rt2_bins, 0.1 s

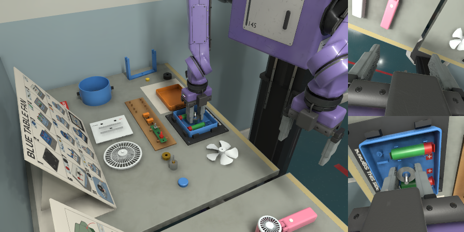R 375 -65 34, 0 -1 -100, 98 -21 0, 33. L 410 334 207, 0 0 -100, 0 -100 0, 94. Base. Camera 950 517 668, -50 -61 -61, -77 63 0

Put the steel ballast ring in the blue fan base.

0 128 128 127 128 128 128 255 128 128 128 128 128 128 0 128 128 128
